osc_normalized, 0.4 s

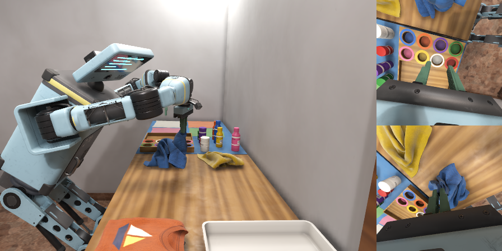R 531 41 174, 0 13 -99, -46 -88 -11, 5. L 405 296 207, 1 -14 -99, -100 -2 0, 40. Base. Camera 529 -1118 455, 2 98 -22, 100 -2 2

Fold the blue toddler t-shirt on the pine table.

[0.036, -0.198, 0.296, 0.119, -0.120, -0.283, 0.87, 0.000, 0.000, 0.000, 0.000, 0.000, 0.000, 0.27, 0.000, 0.000, 0.000]
